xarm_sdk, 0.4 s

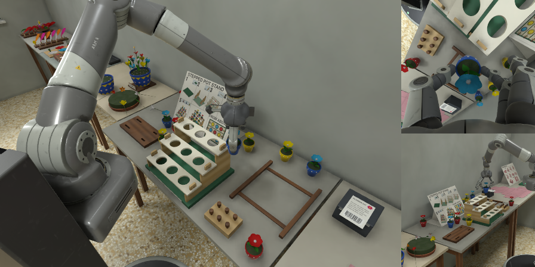R 486 -290 252, 0 0 -100, 99 14 0, 54, tips 0 -40 176, 30 95 176, 0 38 178, -30 95 176. Base. Camera -200 -419 856, 72 28 -63, 31 -95 -6
arm.set_servo_cartesian([486.3, -289.6, 251.5, -179.9, -0.1, 98.1])
arm.set_gripper_position(301)
arm.move_thumb(0.0, -39.6, 175.6)
arm.move_index(30.3, 95.1, 176.4)
arm.move_middle(0.0, 37.6, 178.0)
arm.move_ring(-30.3, 95.4, 176.1)
base.move(0.0, 0.0, 0.0)

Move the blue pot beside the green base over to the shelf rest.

arm.set_servo_cartesian([480.3, -364.2, 187.7, -180.1, 0.3, 98.0])
arm.set_gripper_position(220)
arm.move_thumb(0.0, -32.0, 174.0)
arm.move_index(30.3, 94.7, 176.6)
arm.move_middle(0.0, 25.4, 175.7)
arm.move_ring(-30.3, 95.3, 176.2)
